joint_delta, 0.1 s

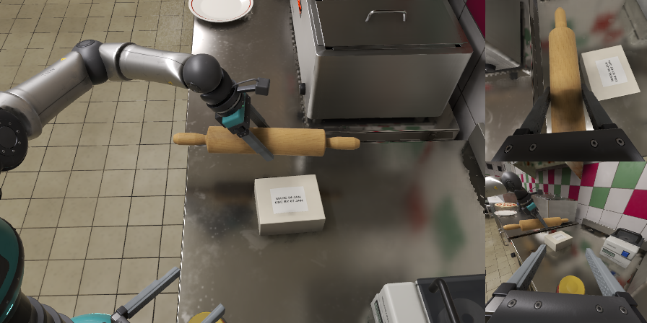R joints 14 11 -9 139 -124 76 -16, 381 23 179, 52 83 -22, 85 -53 2, 80. L joints 24 75 -13 109 -116 77 29, 452 398 92, 54 6 -84, 11 -99 -1, 56. Torso joints 221. Camera 493 -213 829, -9 60 -80, 99 14 -1

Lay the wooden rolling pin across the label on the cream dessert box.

R499500501500501500500500 L593426445500446570523490
